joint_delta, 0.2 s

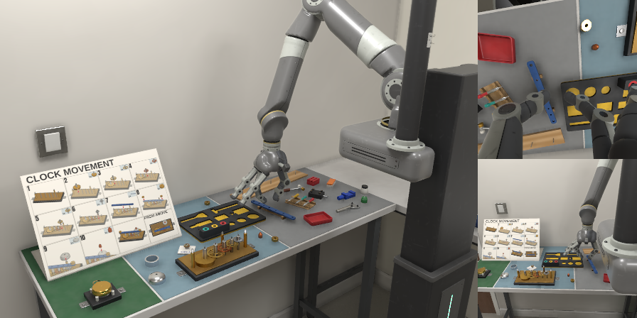R joints -6 49 23 125 -69 21 -3, 423 191 954, 0 1 -100, 15 99 1, 25, tips 0 -25 176, 30 124 157, 0 23 178, -30 125 157. Torso joints 981. Camera -691 1082 1599, 78 -53 -34, -56 -83 0

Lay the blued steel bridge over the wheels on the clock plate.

R567519526485490513355501t500500500i500499501m500500500r500500501
